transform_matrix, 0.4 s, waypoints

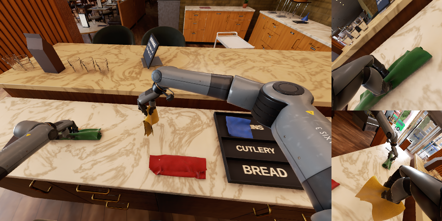R 565 139 170, -1 1 -100, -15 99 2, 0, tips 17 36 124, 24 51 125, 6 53 125, -13 48 121. L 493 550 28, 3 1 -100, -100 -1 -3, 7, tips 17 -32 123, 24 -55 125, 6 -55 124, -13 -52 121. Base. Head 6 46. Camera 130 7 644, 69 7 -72, 10 -100 0
right matrix: -0.989 -0.145 -0.007 0.565 -0.145 0.989 0.014 0.139 0.005 0.015 -1.000 0.170; gripper: 0.000; thumb: 0.017 0.036 0.124; index: 0.024 0.051 0.125; middle: 0.006 0.053 0.125; ring: -0.013 0.048 0.121
left matrix: 0.012 -0.999 0.032 0.493 -1.000 -0.011 0.012 0.550 -0.011 -0.033 -0.999 0.028; gripper: 0.007; thumb: 0.017 -0.032 0.123; index: 0.024 -0.055 0.125; middle: 0.006 -0.055 0.124; ring: -0.013 -0.052 0.121
base: 0.000 0.000 0.000
head: 0.098 0.799

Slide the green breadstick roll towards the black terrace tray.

right matrix: -0.989 -0.145 -0.007 0.566 -0.145 0.989 0.013 0.140 0.005 0.014 -1.000 0.170; thumb: 0.021 0.067 0.110; index: 0.022 0.032 0.116; middle: 0.006 0.042 0.119; ring: -0.012 0.048 0.121
left matrix: 0.012 -0.999 0.031 0.492 -1.000 -0.011 0.011 0.551 -0.011 -0.031 -0.999 0.027; gripper: 0.000; thumb: 0.018 -0.043 0.120; index: 0.023 -0.047 0.122; middle: 0.006 -0.052 0.123; ring: -0.013 -0.051 0.121
